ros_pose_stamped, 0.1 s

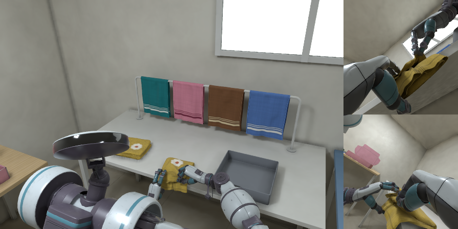R 654 -91 845, 11 71 -70, 10 69 72, 0, tips 20 51 153, 30 61 154, 4 65 156. L 671 30 784, 99 9 -9, -9 -1 -100, 97, tips 22 0 153, 30 -117 155, 6 -116 154. Base. Camera -375 -598 1816, 79 42 -44, 45 -89 -4
right_pose: {position: {x: 0.6537, y: -0.0909, z: 0.8446}, orientation: {x: 0.070, y: 0.918, z: 0.388, w: 0.031}}
right_gripper: {position: 0.0000}
right_thumb: {thumb_x: 0.0195, thumb_y: 0.0513, thumb_z: 0.1528}
right_index: {index_x: 0.0295, index_y: 0.0608, index_z: 0.1543}
right_middle: {middle_x: 0.0044, middle_y: 0.0651, middle_z: 0.1557}
left_pose: {position: {x: 0.6708, y: 0.0302, z: 0.7843}, orientation: {x: -0.545, y: 0.498, z: -0.455, w: 0.499}}
left_gripper: {position: 0.0966}
left_thumb: {thumb_x: 0.0216, thumb_y: 0.0002, thumb_z: 0.1532}
left_index: {index_x: 0.0303, index_y: -0.1172, index_z: 0.1551}
left_middle: {middle_x: 0.0056, middle_y: -0.1163, middle_z: 0.1545}
base: {forward: 0.0000, left: 0.0000, turn_left: 0.000}

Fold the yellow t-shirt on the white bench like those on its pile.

right_pose: {position: {x: 0.6535, y: -0.0908, z: 0.8445}, orientation: {x: 0.070, y: 0.918, z: 0.388, w: 0.031}}
right_thumb: {thumb_x: 0.0244, thumb_y: 0.0765, thumb_z: 0.1426}
right_index: {index_x: 0.0286, index_y: 0.0451, index_z: 0.1475}
right_middle: {middle_x: 0.0067, middle_y: 0.0535, middle_z: 0.1495}
left_pose: {position: {x: 0.6694, y: 0.0306, z: 0.7873}, orientation: {x: -0.545, y: 0.499, z: -0.454, w: 0.498}}
left_gripper: {position: 0.0790}
left_thumb: {thumb_x: 0.0216, thumb_y: -0.0098, thumb_z: 0.1532}
left_index: {index_x: 0.0303, index_y: -0.1072, index_z: 0.1551}
left_middle: {middle_x: 0.0056, middle_y: -0.1063, middle_z: 0.1545}
base: {forward: -0.0001, left: 0.0000, turn_left: 0.000}
